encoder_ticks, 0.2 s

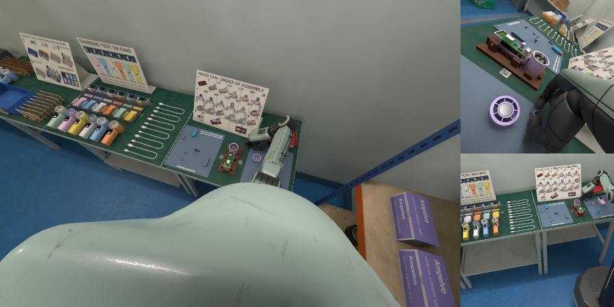R joints 7 30 62 37 -97 -94, 629 54 814, -2 1 -100, -1 100 1, 5, tips 22 38 129, 24 71 131, 8 54 76, -13 51 67. Torso joints 686. Base. Head 19 60. Camera 93 21 1649, 47 16 -87, 32 -95 0
2127,2388,2757,2471,943,976,5,22,38,129,24,71,131,8,54,76,-13,51,67,686,0,0,2048,2261,2731

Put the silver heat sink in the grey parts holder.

2127,2387,2758,2471,945,976,0,22,43,127,25,66,129,8,53,77,-13,51,68,686,0,0,2048,2259,2731
